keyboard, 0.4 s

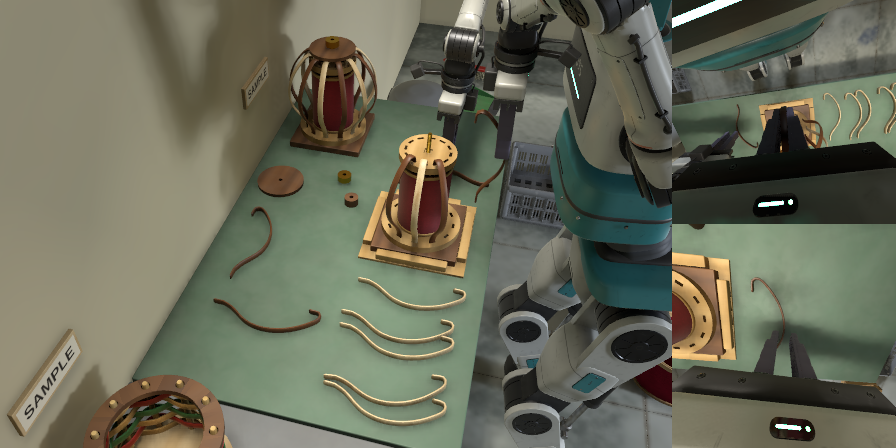R 244 898 1209, 0 100 0, 32 0 95, 21. L 295 716 971, 5 100 -2, -27 0 -96, 11. Base. Camera 958, 0 68 73, 100 1 0

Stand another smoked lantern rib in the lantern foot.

L> d5 f50 s2 x11
